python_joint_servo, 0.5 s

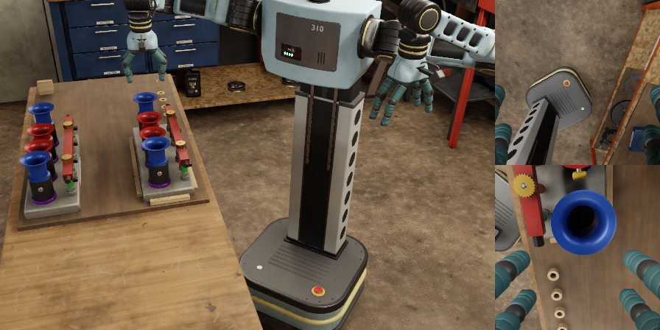R joints 114 88 -96 118 -81 105 -100, 374 -383 1062, 1 0 -100, 65 -76 0, 74, tips 19 -45 131, 19 45 131, -19 45 131, -19 -44 131. L joints 126 82 -95 117 -71 114 9, 355 353 1132, 0 0 -100, 87 -50 0, 112, tips 19 66 131, 19 -66 131, -19 -66 131, -19 66 131. Torso joints 696. Base. Camera 1500 612 1702, -73 -42 -54, -50 86 1
right.servo_j([1.998, 1.541, -1.680, 2.057, -1.409, 1.835, -1.740])
right.gripper.move(0.074)
right.move_thumb(0.019, -0.045, 0.131)
right.move_index(0.019, 0.045, 0.131)
right.move_middle(-0.019, 0.045, 0.131)
right.move_ring(-0.019, -0.044, 0.131)
left.servo_j([2.200, 1.440, -1.664, 2.050, -1.232, 1.993, 0.159])
left.gripper.move(0.112)
left.move_thumb(0.019, 0.066, 0.131)
left.move_index(0.019, -0.066, 0.131)
left.move_middle(-0.019, -0.066, 0.131)
left.move_ring(-0.019, 0.066, 0.131)
torso.move(0.696)
base.move(0.000, 0.000, 0.000)

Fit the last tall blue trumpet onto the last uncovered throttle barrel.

right.servo_j([1.917, 1.995, -1.405, 2.242, -1.369, 2.035, -1.712])
right.move_index(0.019, 0.045, 0.130)
right.move_ring(-0.019, -0.045, 0.130)
left.servo_j([2.200, 1.439, -1.666, 2.050, -1.234, 1.991, 0.158])
